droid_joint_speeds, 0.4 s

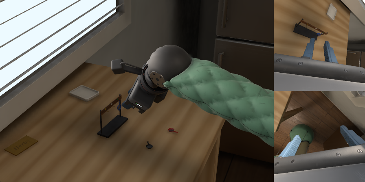R joints 14 112 5 120 118 -95 29, 513 -534 249, 0 0 -100, 0 -100 0, 110. L joints 86 26 -79 92 -76 56 -163, 829 -139 93, 6 -72 -69, -72 -51 47, 26. Torso joints 500. Camera 1256 696 635, -41 -77 -49, -88 47 0

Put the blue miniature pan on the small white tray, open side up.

[0.00, 0.00, 0.00, 0.00, 0.00, 0.00, 0.00, 0.00, -0.06, -0.06, -0.03, -0.03, -0.05, -0.04, -0.02, 0.76, 0.000]
